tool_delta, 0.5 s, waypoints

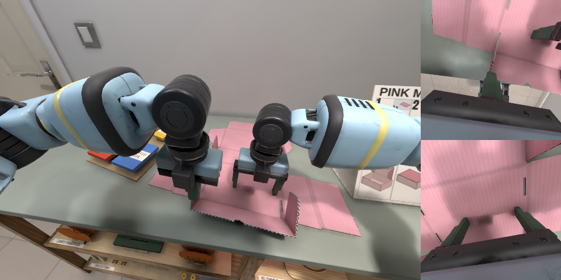R 127 367 268, 0 100 2, 97 0 -24, 100. L -37 296 198, -1 100 0, 97 1 -23, 0. Base. Camera 382, 0 60 80, 100 0 0

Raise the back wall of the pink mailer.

R498501517501498500501 L546500508500501500500 B500500500
